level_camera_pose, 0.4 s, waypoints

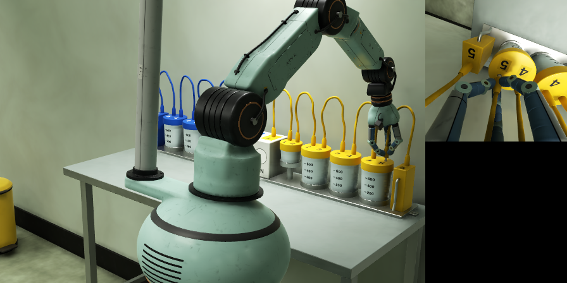R 525 503 1706, 20 98 6, -59 7 80, 8, tips 0 -9 144, 12 7 145, -10 7 146. Base. Camera 676, 0 27 96, 100 0 0
R631626677520598506441507580008t500500500i500500500m500500500 B500500500

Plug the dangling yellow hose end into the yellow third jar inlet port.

R631628676520598506441507580044t500533473i459477456m540476455
